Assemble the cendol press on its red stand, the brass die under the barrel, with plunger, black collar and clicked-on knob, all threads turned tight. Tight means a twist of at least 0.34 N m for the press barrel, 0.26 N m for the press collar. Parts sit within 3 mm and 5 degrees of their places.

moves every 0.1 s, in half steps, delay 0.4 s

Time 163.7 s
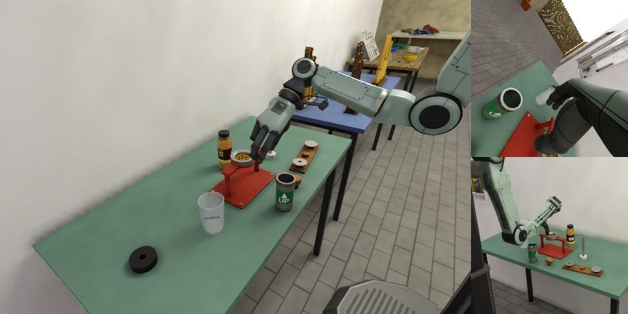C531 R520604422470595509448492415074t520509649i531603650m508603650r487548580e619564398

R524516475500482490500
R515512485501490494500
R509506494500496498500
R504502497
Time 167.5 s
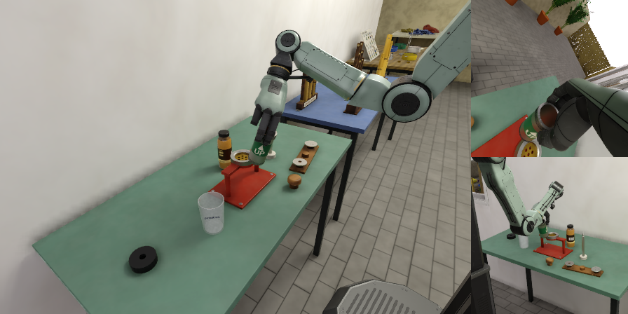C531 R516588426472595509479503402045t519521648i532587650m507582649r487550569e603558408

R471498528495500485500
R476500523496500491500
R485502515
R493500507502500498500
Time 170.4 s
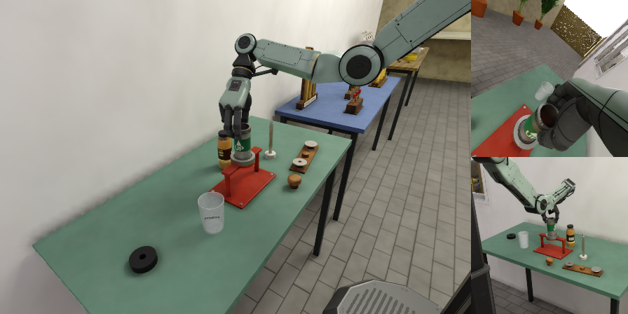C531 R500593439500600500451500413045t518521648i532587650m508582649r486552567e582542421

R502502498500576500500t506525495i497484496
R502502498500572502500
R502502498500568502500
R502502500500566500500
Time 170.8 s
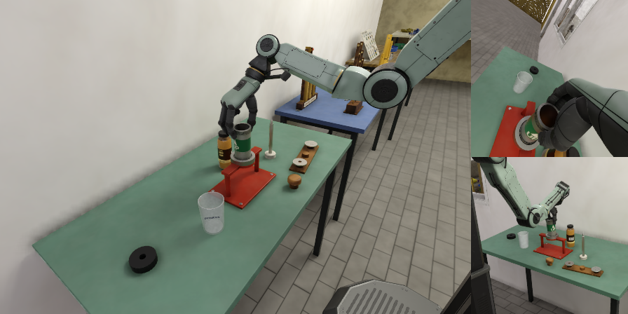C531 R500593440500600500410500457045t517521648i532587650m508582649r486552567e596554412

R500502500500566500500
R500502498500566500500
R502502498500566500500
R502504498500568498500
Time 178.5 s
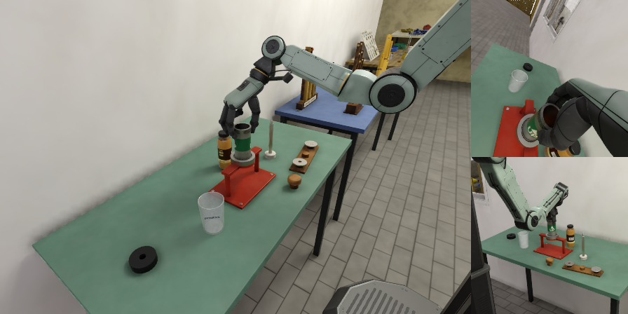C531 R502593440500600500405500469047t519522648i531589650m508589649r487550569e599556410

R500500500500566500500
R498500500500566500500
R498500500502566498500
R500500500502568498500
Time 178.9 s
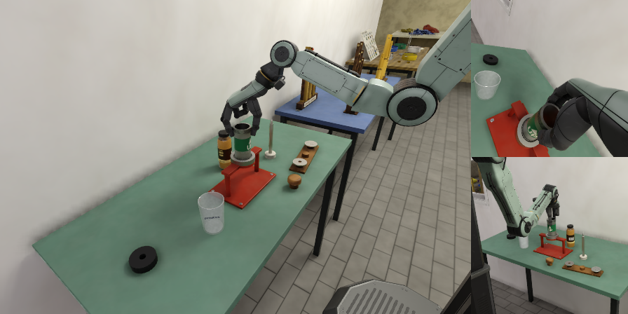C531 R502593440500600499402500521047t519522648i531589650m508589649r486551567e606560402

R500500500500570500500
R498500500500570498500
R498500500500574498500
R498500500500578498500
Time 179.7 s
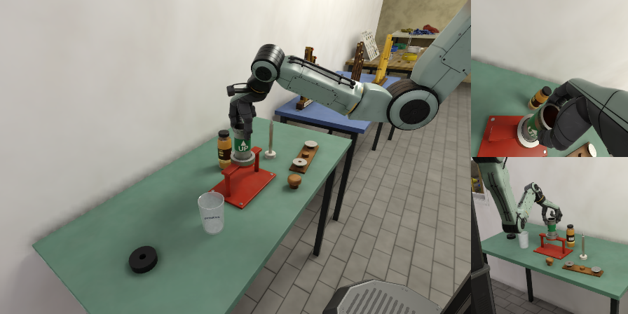C531 R502593440499600500470500595047t519522648i531588650m508588649r486551567e597558394

R500498502498540498500
hold
hold
R500498502498500498500
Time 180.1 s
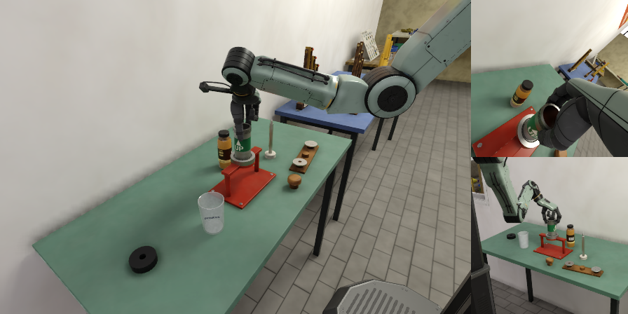C531 R502594440499600501529500596047t518522648i531588650m508589649r486551567e582549395

Rt505526494r500501500
hold
Rt502513498i499494499m500494499
R500498502500498500500t499500500i500499500m500499500r500499500
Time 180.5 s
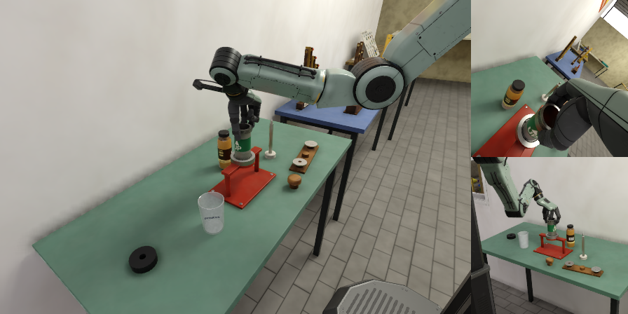C531 R502593440499600500545500589047t518522648i531588650m508589649r486551567e577545396

R500498502500496500500t499499500i500501500m500501500
R500500500498496500500
R500500500498484500500t500501500i500501500m500501500
R500500500500464500500t500500499i500501500m500501500
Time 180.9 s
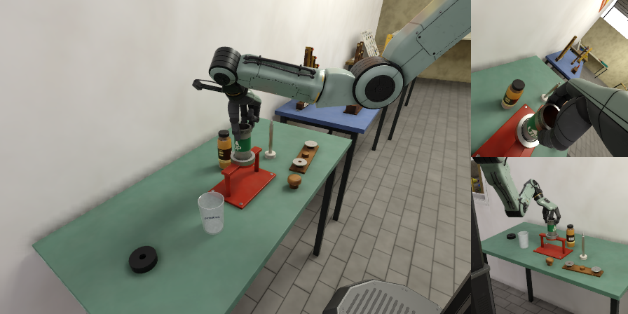C531 R502593440500600500545500589048t519522648i531588650m508589650r486552567e576545396

R502500500500444500500t500496500i500505500m500505500r500500501
R502500500500426500500t500496500i500505500m500506500r500498506
R502500502500418500500t501497500m500504500r501497507
R502500502500420500500t501500500m500501500r501498508
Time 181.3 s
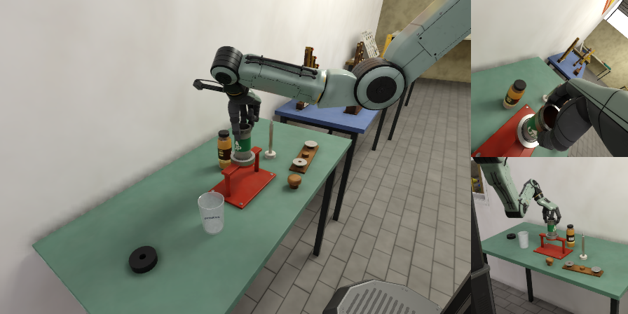C531 R502593440500600500539500592052t518519649i531590650m508590650r486551567e578546396

R500502500500422502500r500500507
R500502500498426502500
R500500498498430500500
R500500498500430502500t500501500r500500501
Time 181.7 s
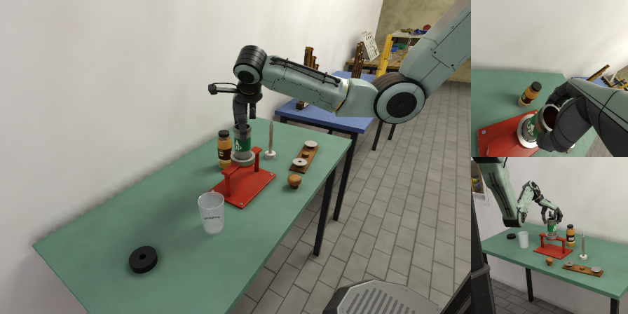C531 R502593440501600500489500599060t518516648i531595650m508596650r486549572e591555394

R502502500500432502500r500500501
R502500500498434500500
R500500500498434500500
R498502500498432500500
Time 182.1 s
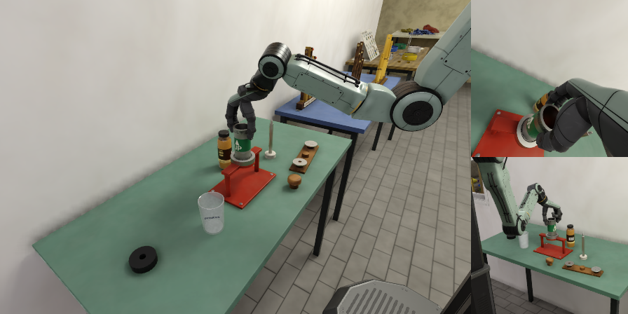C531 R502593440501600500437501578060t519516648i531595650m508596650r486549579e603560396

R500502500498434500500
R500500500498434500500
R500500500498430500500
R500500500498428500500
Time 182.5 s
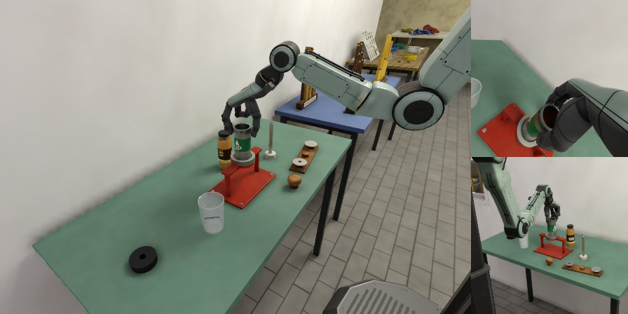C531 R502593440500600501407500537059t519517648i531595650m508596650r486549580e606561399

R500500500498426498500
R498500500498424498500
R498500500498420498500
R500500500498420498500
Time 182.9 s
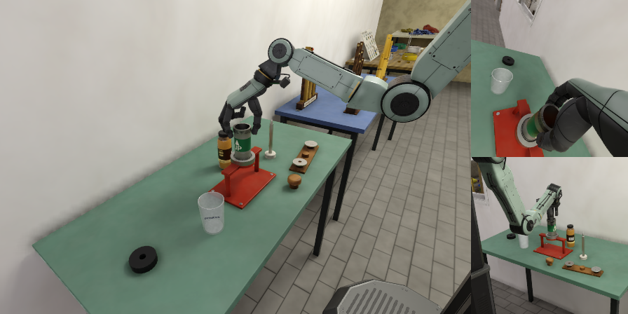C531 R502593440500600501401500485059t519517648i531595650m508596650r486549580e602558407

R502498500500420498500
R502498498500422500500
R500498498498428500500
R500498500500430498500
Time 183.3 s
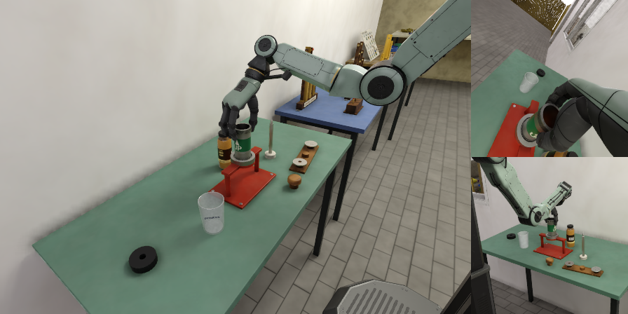C531 R501594440500600500426500433059t519517648i531595650m508595650r486549580e591549417

R500498500500438498500
R500498498500448498500
R500498500502468500500
R500498500502488500500
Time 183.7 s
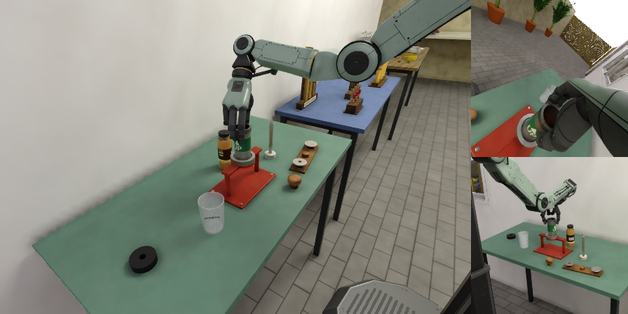C531 R502594440499600500475500403059t519517648i531595650m508595650r486549580e577536425

R502500500500498500500
hold
Ri500499500m500499500
Rt500504500i500496500m500496500
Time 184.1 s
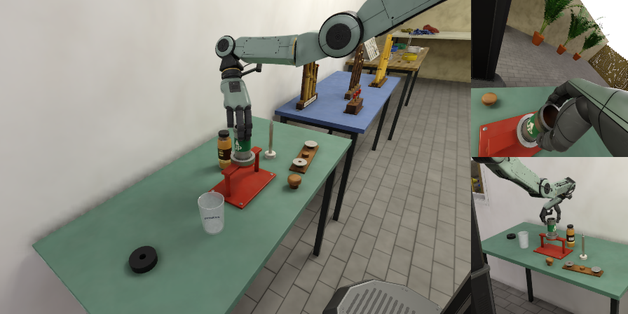C531 R501593440500600500513500401059t519517648i531595650m508595650r486549580e566523427

R500500500500502500500t500505500i500495500m500495500
R500500500500504500500i500495500m500495500
R500500500500504500500t500504500m500496500
R500500500500506500500t501506499i499497499m500498499r500500499
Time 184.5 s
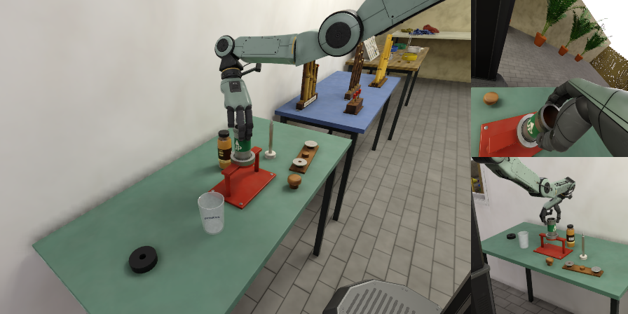C531 R502593440500600500514500401059t519517648i531595650m508595650r486549580e566522427

R500500500500508500500t502516498i499492499m500494498r500500497
R500500500500522500500t503525495i499488498m500490497r500500496
R500498500500540500500t502523495
R502498500500556500500t502522496i499487498m500489498r500500497
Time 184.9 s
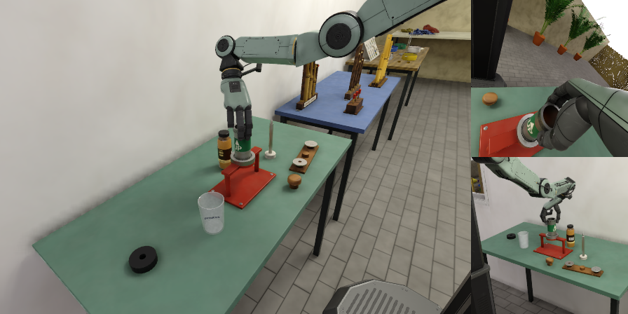C531 R502593440500600500512500401051t519520649i531591650m508590650r486549580e566523427

R502500500500566500500t502520497i498488498m500490498r500500497
R500500498500572500500t502518497i498489498m500491498r500500497
R500500500500578500500t502516497i499491498m499493498r500501497
R500500500500582502500t502513498i499493499m499495499r500501497
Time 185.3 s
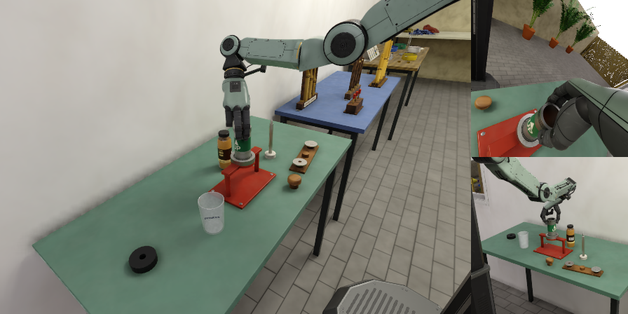C531 R501594440500600500494500400048t519523648i531590650m508589649r486549576e571529426

R500500500502580502500t502512498r500501497
R500500500502580500500t502511499i499494499m500496499r500501497
R500500500500578500500r500501497
R500500500500574500500r500501498
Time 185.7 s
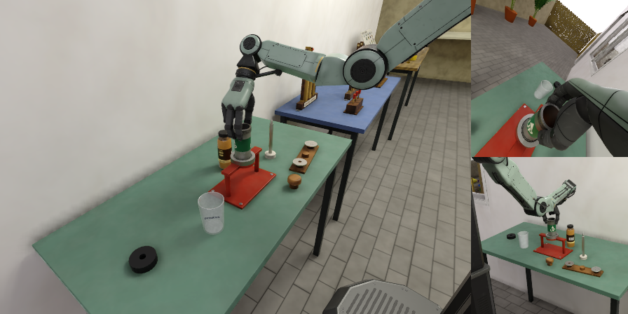C531 R502594440501600499444500417048t519522649i531589650m508589650r486549572e585544421

R500500500500572500500r500501499
R500500500502570500500
R500500498502568500500
R500500500502566500500
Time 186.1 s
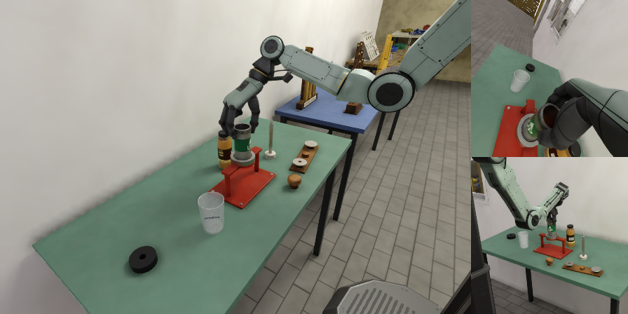C531 R502594440500600500406500465049t519521649i531590650m508589650r486550569e599555411

R500500500500564500500
R500500500500566500500
R500500500502566500500
R500500500502566498500
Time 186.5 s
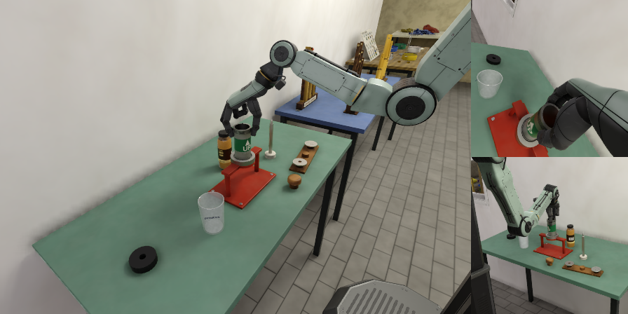C531 R502594440500600500402500518049t519521649i531590650m508589650r486551568e606560402

R498500500500568498500
R498500500500572500500
R500500500502574500500
R498500500500576498500
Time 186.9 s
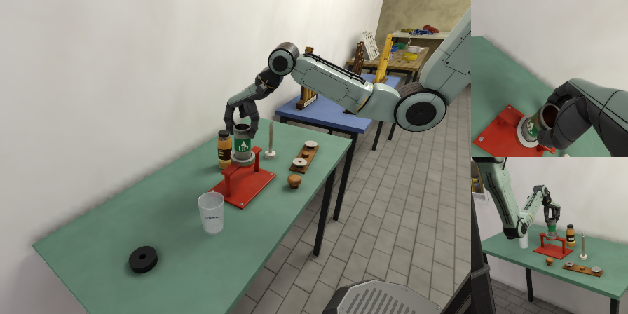C531 R502594440499600500422500563049t520521649i531590650m508589650r486551568e606561397

R498500500500580498500t501512498
R498500500500582498500
R498500500500578498500
R500500500499566496500
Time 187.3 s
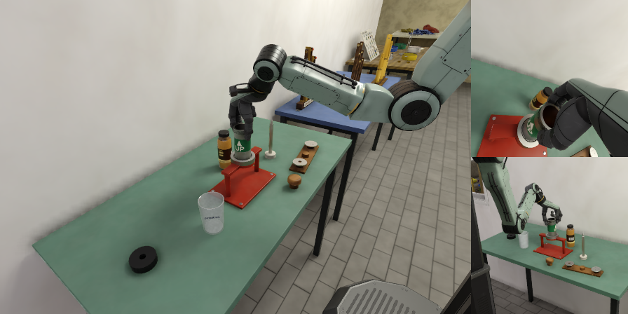C531 R502594440499600500465500594049t519521649i531589650m508589650r486551568e598558394

R500498502499548496500t503513498m500495499
R500498502500524498500i499493499
Rt503514498
Rt503513498
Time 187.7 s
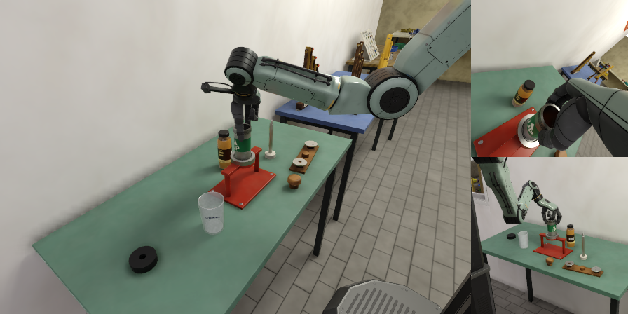C531 R502594440499600500525500597049t518521649i531589650m508589650r486551568e583550395

hold
Rt501509499i500496499m500497499
R500500502498498500500t500502500i500499500m500499500
Rt500499500i500501500m500501500
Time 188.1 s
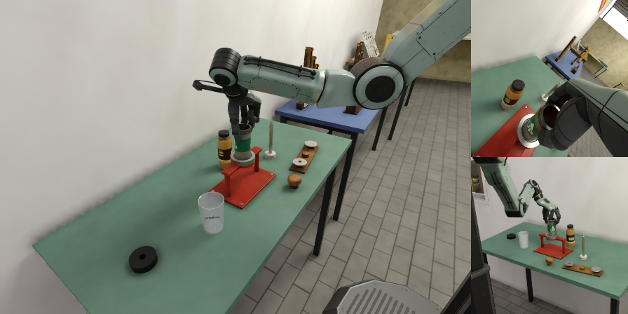C531 R502594440500600501545499589049t518521649i531589650m508589650r486551568e576545396

R500500500500496500500m500501500
R500500500500488498500i500501500m500502500
R500500500500470498500t500499500i500502500
R500500500498450500500t500497500i500504500m500504500
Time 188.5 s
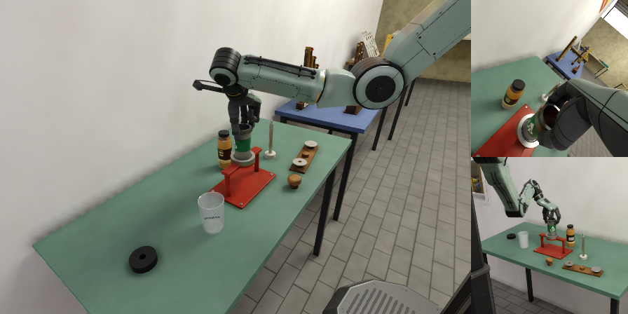C531 R502594440500600500545500590050t518520649i531590650m508589650r486551568e577545396

R502500500498430500500t500496500
R504500501500420502500t500498500m500503500r500500501
R502500502500420502500r500498505
R500500500500422502500t501501500i500501500r500499506
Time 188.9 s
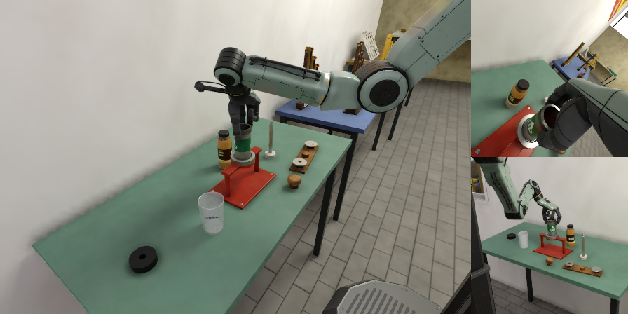C531 R501594440500600500529500596053t519519649i531591650m508591650r486551568e579547395

R500500500500424502500r500499506
R500502498500428500500r500499507
R500502498500430500500
R500500500498432502500r500499504
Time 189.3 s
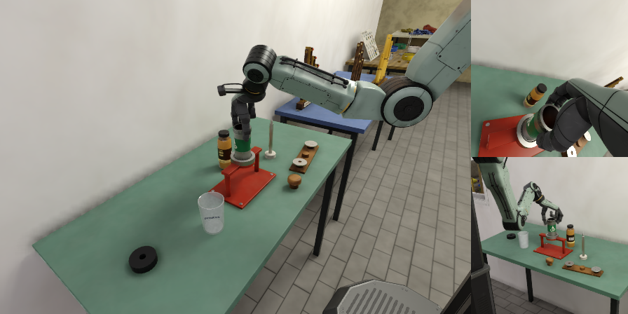C531 R502594440500600500471500596059t519516649i531594650m508595650r486550570e594556394

R500500500498434502500
R500500500498434500500
R500502500498434500500r500500501
R498502500498434500500
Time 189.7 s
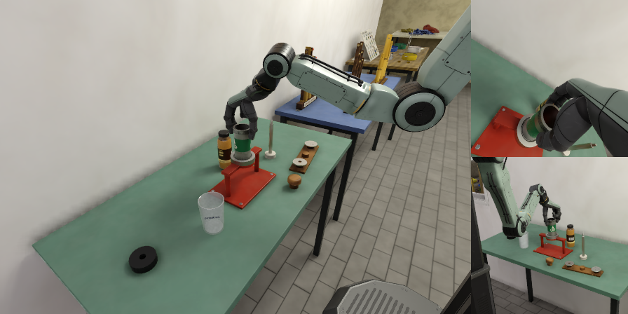C531 R502594440501600501425500567059t519517649i531595650m508595650r486549578e604560396

R500500500498432500500
R500498500498432500500
R500500500498430500500
R500500500498426498500
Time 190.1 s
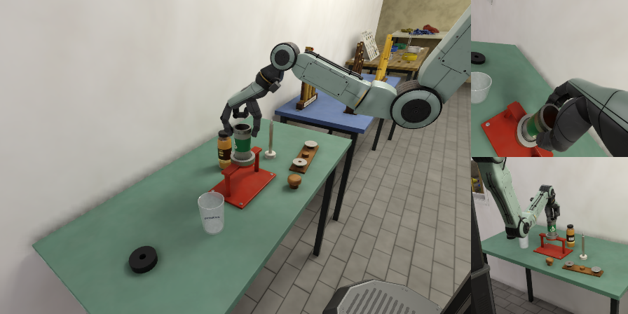C531 R502594440500600501402500522059t519517649i531595650m508595650r486549580e606560400

R500500500498424498500
R498500500498422498500
R500500500498420498500
R500498500498422500500
